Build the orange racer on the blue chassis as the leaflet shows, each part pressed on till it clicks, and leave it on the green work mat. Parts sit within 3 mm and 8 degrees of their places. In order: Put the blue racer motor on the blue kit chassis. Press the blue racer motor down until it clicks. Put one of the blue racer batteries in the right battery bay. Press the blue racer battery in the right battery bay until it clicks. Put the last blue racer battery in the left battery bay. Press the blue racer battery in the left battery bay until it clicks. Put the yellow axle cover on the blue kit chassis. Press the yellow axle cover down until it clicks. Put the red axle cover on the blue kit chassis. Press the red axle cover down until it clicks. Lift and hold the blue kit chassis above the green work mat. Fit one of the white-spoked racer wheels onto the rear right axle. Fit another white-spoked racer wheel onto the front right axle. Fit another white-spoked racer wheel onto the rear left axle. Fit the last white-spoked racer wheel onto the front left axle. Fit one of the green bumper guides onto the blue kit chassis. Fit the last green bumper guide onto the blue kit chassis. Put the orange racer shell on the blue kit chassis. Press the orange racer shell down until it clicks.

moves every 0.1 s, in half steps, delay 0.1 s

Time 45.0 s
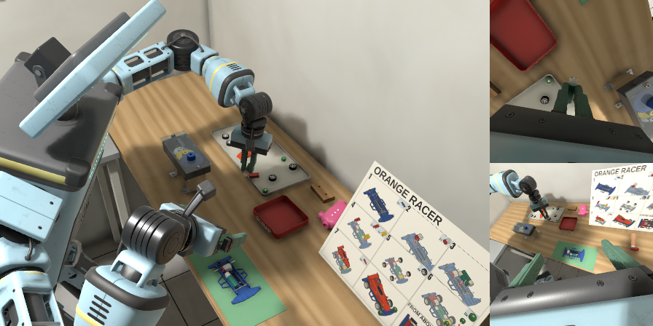C538 R486669417537561570584511447110e427689340 L500736536488599494404490527013e454664593

L487506377505452503500
L488508374505454503500
L486514375506456505500
L487514377505458503500e541504398
L487516377504460501500e533504399
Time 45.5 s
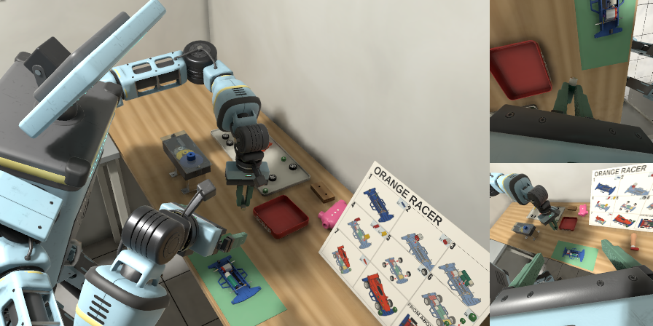C538 R486669417537561570584511447110e427689340 L496738501487599494402487483013e469663570

L487520379502464501500e526512396
L487526379503468503500e518520391
L486532389502474501500e509524397
L489534405502480499500e503526410
L492534431500488500500
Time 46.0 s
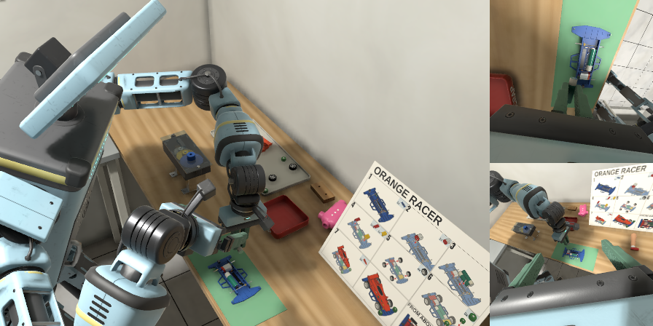C538 R486669417537561570584511447110e427689340 L493744468487599494413486452013e476667540

L493530454500494500500
L496518480
hold
L500500500
hold
